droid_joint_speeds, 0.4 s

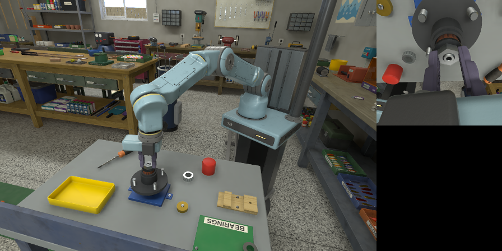R joints -3 63 5 46 -29 83 -60, 758 58 123, 1 0 -100, 68 -73 1, 24. Torso joints 577. Camera 1024 470 505, -63 -63 -46, -72 70 3

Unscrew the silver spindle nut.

[0.17, -0.01, 0.36, 0.07, -0.31, -0.02, -1.87, 1.00, 0.000]
